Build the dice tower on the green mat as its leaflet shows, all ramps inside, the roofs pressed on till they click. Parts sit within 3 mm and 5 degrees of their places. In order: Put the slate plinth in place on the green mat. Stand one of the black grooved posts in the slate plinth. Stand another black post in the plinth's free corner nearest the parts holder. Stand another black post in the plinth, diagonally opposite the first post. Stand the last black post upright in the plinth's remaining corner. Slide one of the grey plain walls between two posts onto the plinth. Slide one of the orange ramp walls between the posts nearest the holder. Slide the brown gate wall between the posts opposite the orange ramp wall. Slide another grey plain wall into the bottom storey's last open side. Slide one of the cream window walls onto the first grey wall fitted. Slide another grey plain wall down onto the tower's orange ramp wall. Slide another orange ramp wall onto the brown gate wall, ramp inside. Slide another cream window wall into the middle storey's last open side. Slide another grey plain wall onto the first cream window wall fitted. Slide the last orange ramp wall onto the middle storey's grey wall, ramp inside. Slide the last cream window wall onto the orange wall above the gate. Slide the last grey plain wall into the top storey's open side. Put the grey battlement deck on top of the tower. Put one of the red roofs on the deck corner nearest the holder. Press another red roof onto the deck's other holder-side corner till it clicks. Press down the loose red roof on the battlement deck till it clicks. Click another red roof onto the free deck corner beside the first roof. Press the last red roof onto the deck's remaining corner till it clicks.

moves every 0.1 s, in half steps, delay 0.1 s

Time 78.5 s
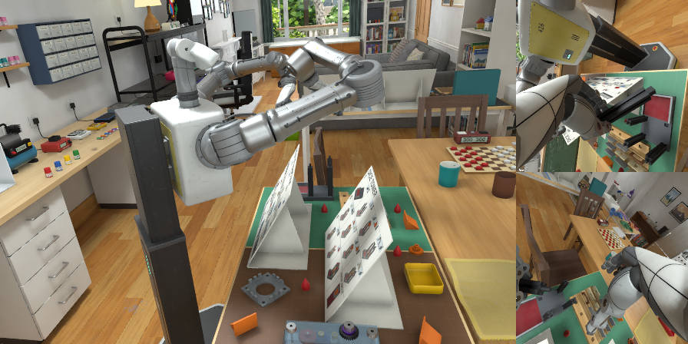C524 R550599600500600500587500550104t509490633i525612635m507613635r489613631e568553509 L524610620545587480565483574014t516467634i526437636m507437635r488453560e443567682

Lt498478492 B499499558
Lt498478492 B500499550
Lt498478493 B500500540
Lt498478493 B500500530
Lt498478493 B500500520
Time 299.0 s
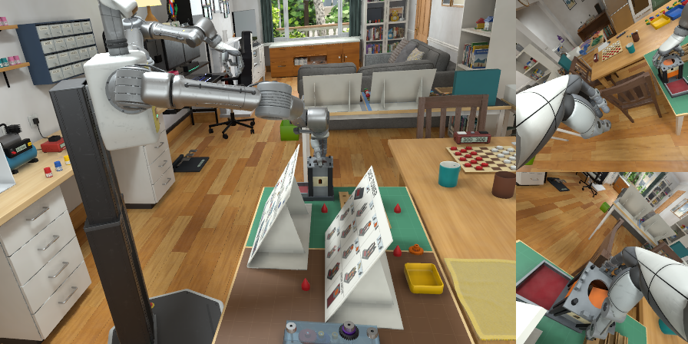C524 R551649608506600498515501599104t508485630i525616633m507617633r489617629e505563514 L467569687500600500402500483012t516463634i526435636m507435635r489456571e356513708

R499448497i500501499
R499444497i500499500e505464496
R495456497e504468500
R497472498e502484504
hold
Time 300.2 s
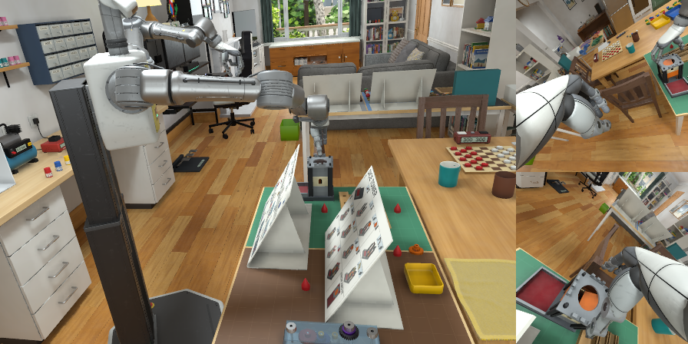C524 R551638608506600498515501599104t508486631i525612635m507617634r489615630e506555511 L467569687500600500402500483012t516463634i526435636m507435635r489456571e356513708

Rt500503502i501500500m500497501r499434473
Rt500504501m500497501r501441448
Rr499470450
hold
Rr502499493
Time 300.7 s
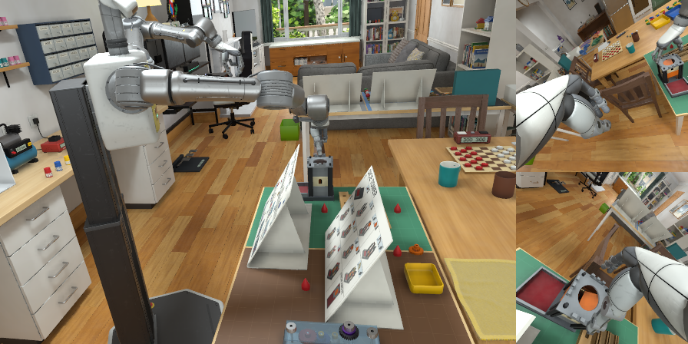C524 R551638608506600498515501599104t509490633i525613635m507613635r489543575e506555511 L467569687500600500402500483012t516463634i526435636m507435635r489456571e356513708

Rr501500497
R498498482t501507501i500495501m500496500
R496498455499498502500t502510501i500491501m500492500
R493498422t502511500i500489500m500490500
R491498392502496501500t502510500i500490499m500490500
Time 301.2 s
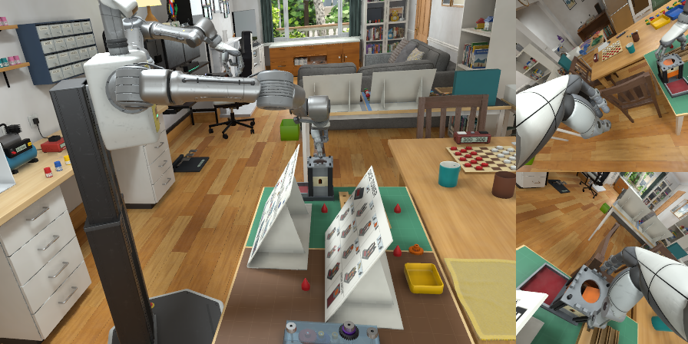C524 R551638599505600497514502599087t510500634i525603636m507605635r490543572e507554503 L467569687500600500402500483012t516463634i526435636m507435635r489456571e356513708

R492500373502494501500t502510500i500490499m500490500e490490398
R492500369501492503500t502510500i500490500m500489500e483488401
R491500370500494504500t502511500i500490500m500489500e477490404
R492498373500494504500t502511500i500490500m500489500
R491498370501494503500t502510500i500490500m500490500
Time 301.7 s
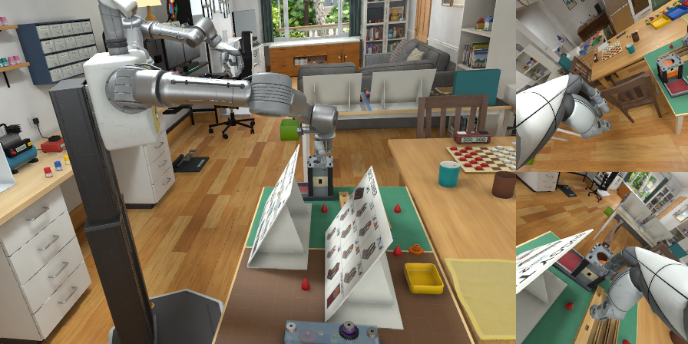C524 R549638565504600499509501600053t513517634i525586635m507587635r490543572e501551475 L467569687500600500402500483012t516463634i526435636m507435635r489456571e356513708

R492500369499494502500t501507500i500496500m500490500
R491500368498494503500t500502500i500496500m500495500e462496423
R489500369500492504500t500501500i500496500m500496500e460498429
R485498373501492503500t500501500i500498500m500499500r500500499e456496431
R477500373501494503500t501513498i500494499m500493498r500500497
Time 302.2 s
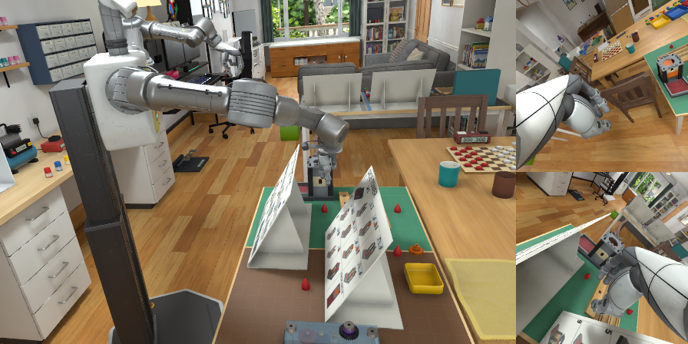C524 R546638531503600499503501600038t514523634i525578635m507578635r490543572e489549452 L467569687500600500402500483012t516463634i526435636m507435635r489456571e356513708

R470508373500494504500t500501500i500499500m500499500r499500500
R462522378500494504500t500506499i500496500m500497500r499500500
R458538385499494502500t499494501i500502501m500503501r500500501e453504451
R453552393499494502500e462510463
R449558398501494503500 Le506504502
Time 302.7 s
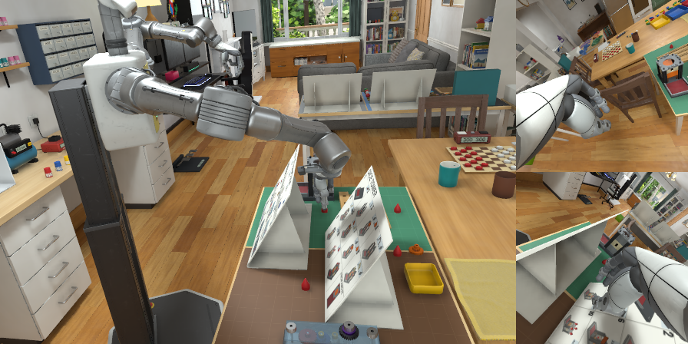C524 R536646499502600500497500600034t515526634i525576635m507576635r489543571e475550436 L467569687500600500402500483012t516463634i526435636m507435635r489456571e356513708

R449560398501494503500
R448562400e469522475
R451560399499496502500
R452562405499494502500
R456562414499494502500
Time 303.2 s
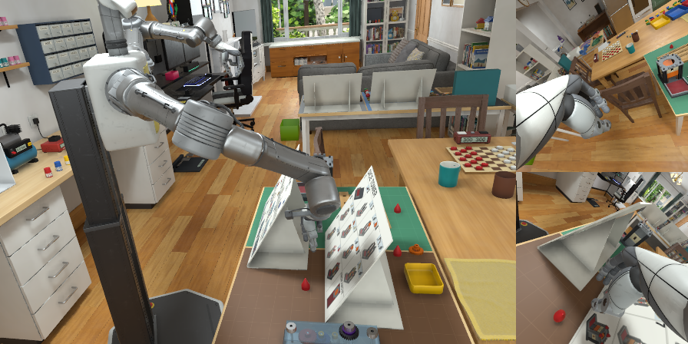C524 R523663472501600500492500600037t514524634i525577636m507577635r489543571e465556428 L467569687500600500402500483012t516463634i526435636m507435635r489456571e356513708

R468558439
R485550471
R494534494
hold
hold
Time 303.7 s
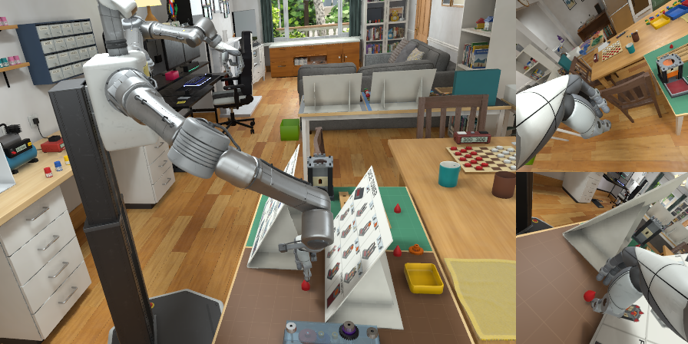C524 R519674464500600500491500600037t514524634i525577636m507577635r489543571e464563429 L467569687500600500402500483012t516463634i526435636m507435635r489456571e356513708

hold
hold
hold
R500500500
R501500503
hold
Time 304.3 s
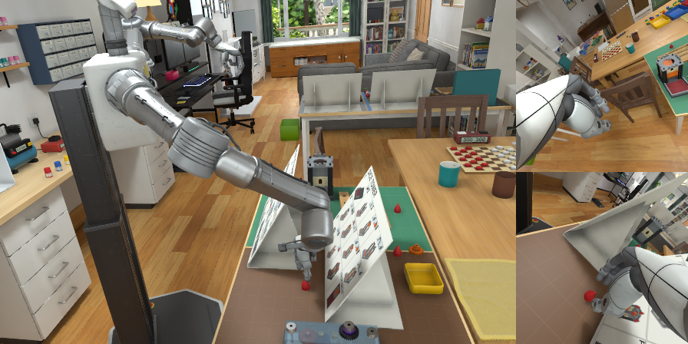C524 R519674464500600500491500600037t514524634i525577636m507577635r489543571e464563429 L467569687500600500402500483012t516463634i526435636m507435635r489456571e356513708

R499498502
hold
hold
R499506502
R500516504e516514513
R500522504502498501500
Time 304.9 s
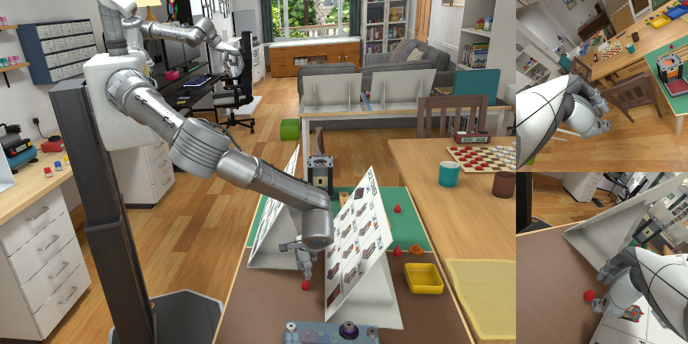C524 R519676464500600500491500600037t514524634i525577636m507577635r489543571e465564430 L467569687500600500402500483012t516463634i526435636m507435635r489456571e356513708

R502524504
R499530502500500500500
R497532501
R497532501
R497526501
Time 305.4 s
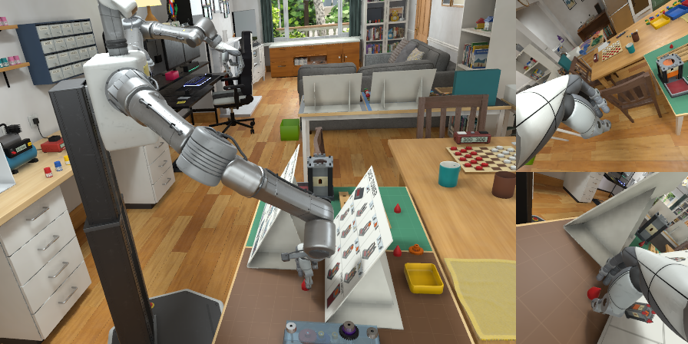C524 R520684465500600501490499600037t514524634i525577636m507577635r489543571e467572433 L467569687500600500402500483012t516463634i526435636m507435635r489456571e356513708

R498514499
hold
hold
R497498501t500502500i500498500m500499500
Rt501505500i500494500m500495500
Rt501508500i500491500m500492500
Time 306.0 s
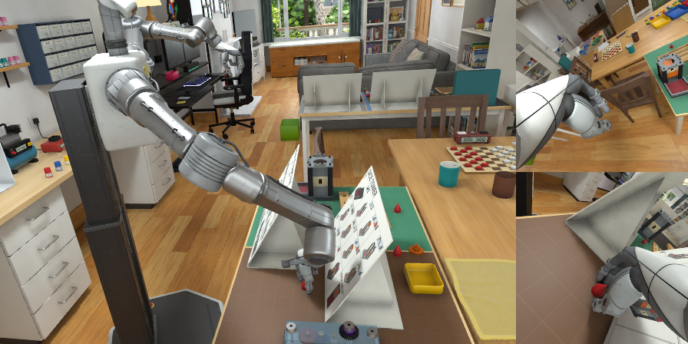C524 R520687465500600500490500600035t514525634i525576636m507576635r489543571e467574434 L467569687500600500402500483012t516463634i526435636m507435635r489456571e356513708

Rt502510500i500490500m500490500
Rt501509500i500494499
Rt500498500i500499499m500495500
Rt500503499i499496499m500499499
Rt501511497i499493499m500496498r500501498
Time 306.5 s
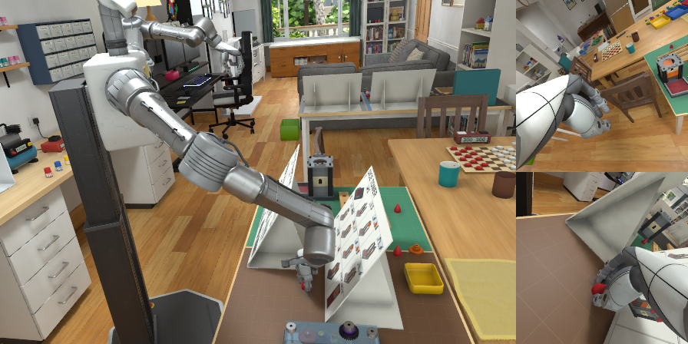C524 R520687465500600500490500600020t515531635i526568635m507566636r489543571e467573434 L467569687500600500402500483012t516463634i526435636m507435635r489456571e356513708

Rt502519494i499491498m500494497r500500497
Rt502518494i499491497r500500497
R497496501t502518495i498489497m500492497r500500497
R497486501t501517495r500500497
R497478501t502518495r500500497
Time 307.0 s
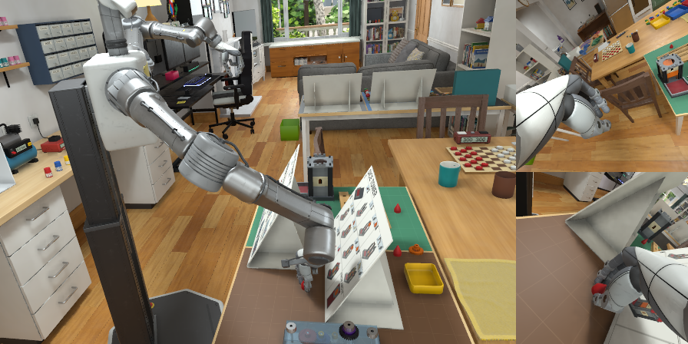C524 R519686465500600500490500600017t516533634i526566636m507566635r489544567e467573433 L467569687500600500402500483012t516463634i526435636m507435635r489456571e356513708

R498482499t502519494r500501497
R498492499t502520494r500501497
Rt502520494i498489496r500501497
Rt502520494m499492497
R499494502t502520494r500501498
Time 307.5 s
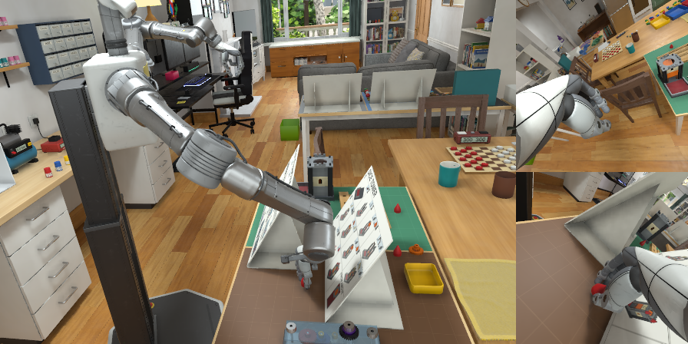C524 R519684465500600500490500600016t516533634i526566636m507566635r489545562e466571432 L467569687500600500402500483012t516463634i526435636m507435635r489456571e356513708

R502470504t502520493
R507438504t502520493r500502499e502454489
R511406509t502520493m500493497e503434485
R516384515t502520493e496424483
R520374517t502520493e491424485
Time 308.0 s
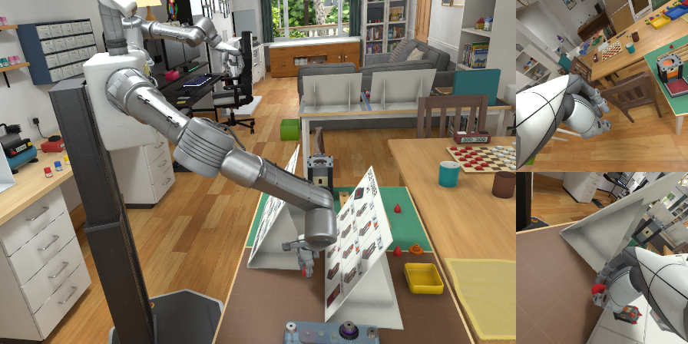C524 R522669466500600500490500600016t516533634i526566636m507565635r489547560e465557429 L467569687500600500402500483012t516463634i526435636m507435635r489456571e356513708

R522372517t502520493e492428487
R522374517500498500500t502520493e493436493
R522372517t502520494
R522372517t502520494
R519376519501500503500t502520493
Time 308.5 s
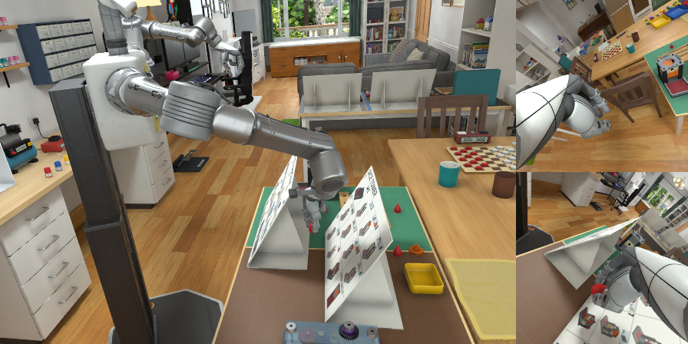C524 R528634471501600499490501599016t516533634i526566636m507565635r489547560e461539426 L467569687500600500402500483012t516463634i526435636m507435635r489456571e356513708

R514388533501498503500t502520493
R503410550t502520493
R470448569499498502500t502520493
R441482576499496502500t502520493e488478497
R443496563t502520493
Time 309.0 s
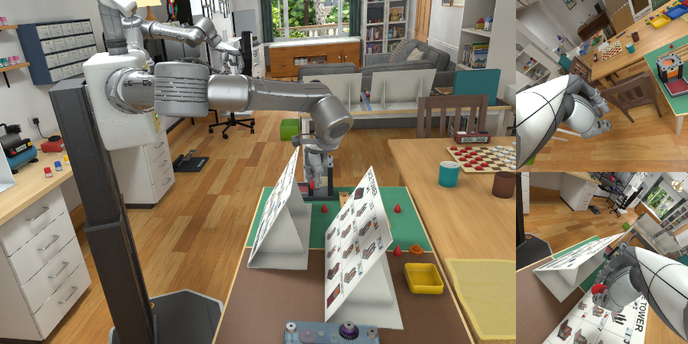C524 R527612484499600498488501599016t516533634i526566636m507565635r489547560e459531425 L467569687500600500402500483012t516463634i526435636m507435635r489456571e356513708

R461498539t502520493
R479500517t502520493
Rt502520493
Rt502520493
Rt502520493
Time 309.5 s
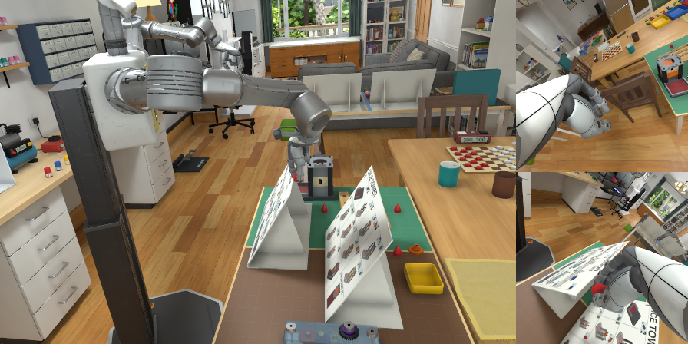C524 R520612491499600499487501599016t516533634i526566636m507565635r489547560e458530425 L467569687500600500402500483012t516463634i526435636m507435635r489456571e356513708

Rt502520493 B500500501
Rt502520493 B505496508
R497498501t502520494 B514490522
Rt502520494 B524483538
Rt502520493 B532477551
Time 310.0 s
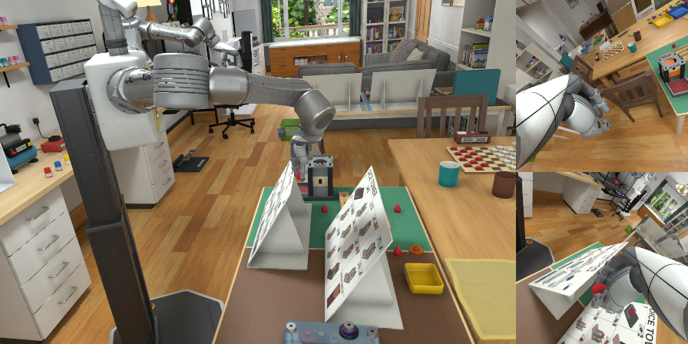C524 R526611496500600499483501598016t516533634i526566636m507565635r489547560e473530428 L464568690501600500402501478012t516463634i526435636m507435635r489456571e353513705

Rt502520493 B539473562
Rt502520493 B543471568
Rt502520493 B544471569
Rt502520493 B543471567
R492494502499500497500t502520493 B539474561
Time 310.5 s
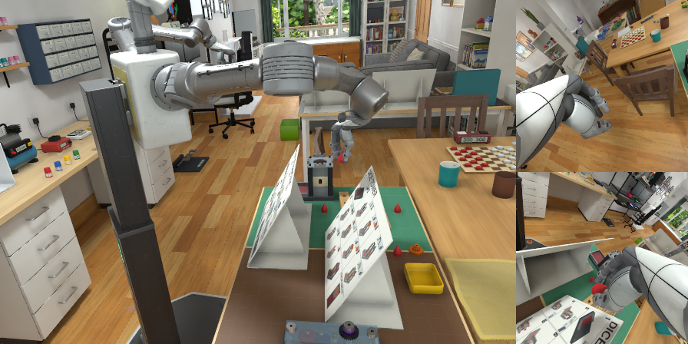C524 R564612528499600499459501591016t516533634i526566636m507565635r489547560e528530450 L458569700500600500410500455012t516463634i526435636m507435635r489456571e344513688

R493496500t502520493 B532478552
Rt502520493 B524483538
Rt501520493 B514490523
Rt501520494
Rt501520493
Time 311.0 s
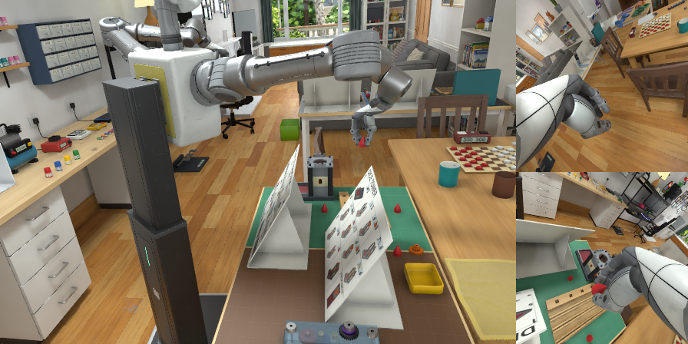C524 R582612551500600499446501584016t516533634i526566636m507565635r489547560e552529465 L452569707500600500418500443012t516463634i526435636m507435635r489456571e340513678

Rt501520493
Rt501520493
Rt501520493
Rt501520493
Rt501520493
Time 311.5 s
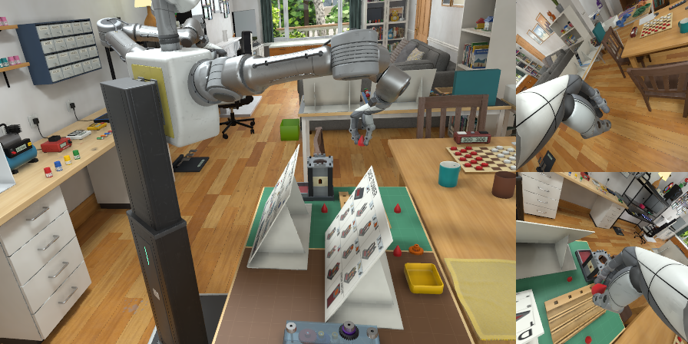C524 R581612551500600499447501585016t516533634i526566636m507565635r489547560e552530465 L451569707500600500418500443012t516463634i526435636m507435635r489456571e341513679

Rt501520493
Rt501520493
Rt501520493
R495504508t501520493
R487516527500498500500t501520493
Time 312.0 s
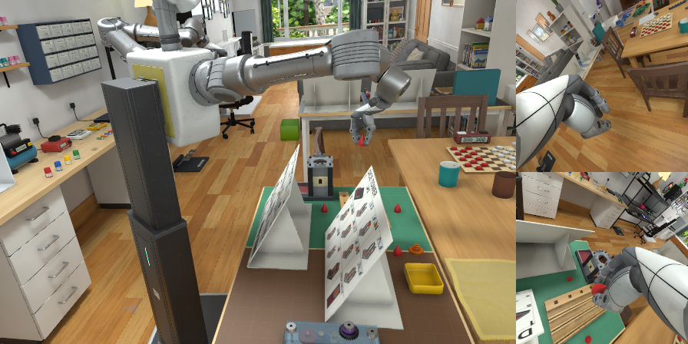C524 R580612551501600499447501585016t516533634i526566636m507565635r489547560e552530465 L451569706500600500418500443012t516463634i526435636m507435635r489456571e341513679

R476528551t501520493
R465542575498498499500t501520493
R457550592497496498500t501520493
R453554598498494499500t501520494e543552573
R452554600t501520494e540548581
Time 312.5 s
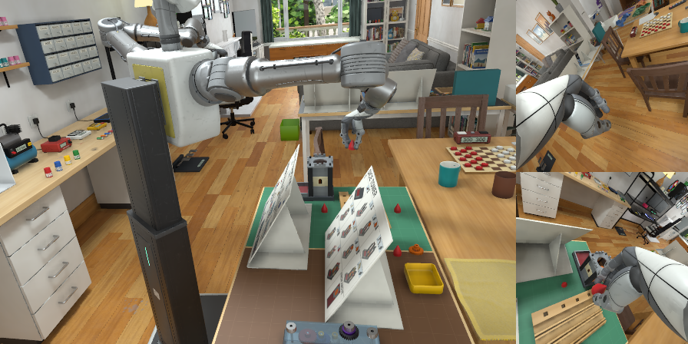C524 R573623569500600497444503583016t516533634i526566636m507565635r489547560e561541478 L451569707500600500418500443012t516463634i526435636m507435635r489456571e341513679

R452554600499496497500t501520493
R455554592499496497500t501520493
R461552579501496498500t501520493
R470550557501498498500t501520493
R484544528t501520493
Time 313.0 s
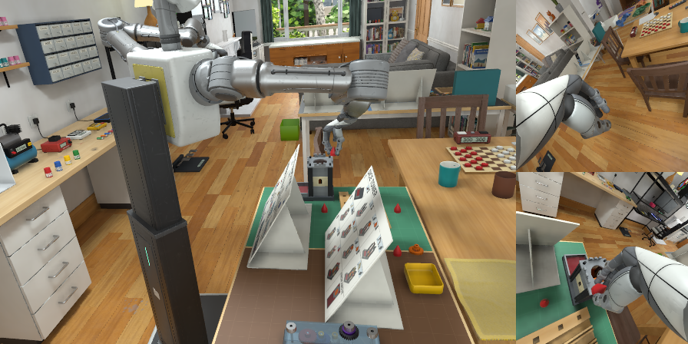C524 R561638594501600495441504581016t516533634i526566636m507565635r489547560e568554499 L451569707500600500418500443012t516463634i526435636m507435635r489456571e341513679

R497534505t501520493
Rt501520493
R500504496t501520493
Rt501520493
Rt501520493
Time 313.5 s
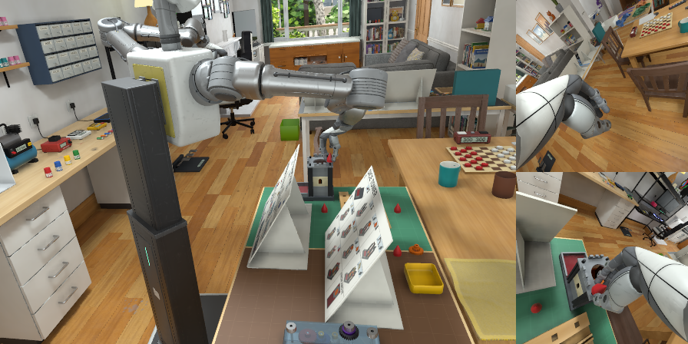C524 R561644596501600495441505581016t516533634i526566636m507565635r489547560e568557500 L451569706500600500418500443012t516463634i526435636m507435635r489456571e341513679

Rt501520493
R498500499t501520493
R497500498499498497500t501520493
R498502496t501520493
R499504497t501520493
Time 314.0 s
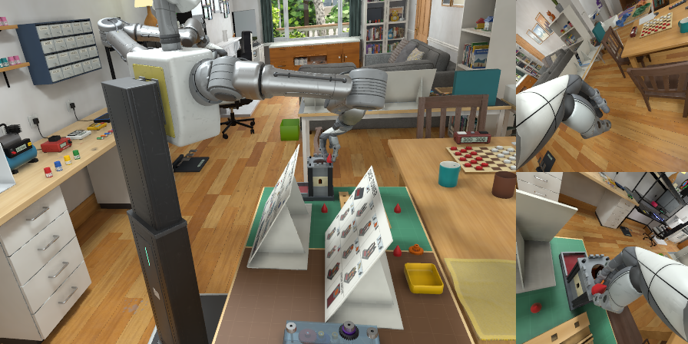C524 R560644596503600495441505580016t516533634i526566636m507565635r489547560e568557500 L451569707500600500418500443012t516463634i526435636m507435635r489456571e341513679

R501506498501500498500t501520493
R498508499t501520493
R498512499t501520493
R498510499t501520493
R498504499t501520493
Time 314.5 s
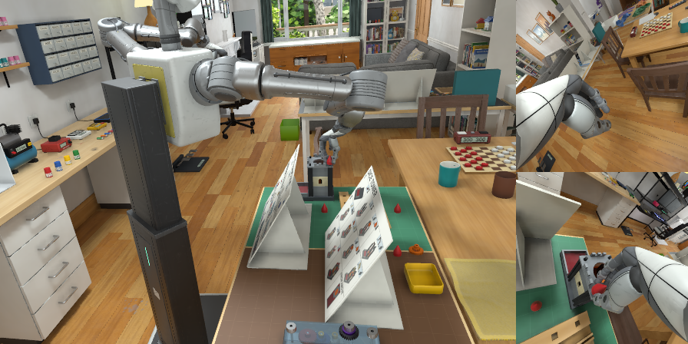C524 R561647596503600495441506580016t516533634i526566636m507565635r489547560e568559501 L451569707500600500418500443012t516463634i526435636m507435635r489456571e341513679

Rt501520494
Rt501520494
Rt501520493
Rt501520493
Rt501520493
R499498497t501520493
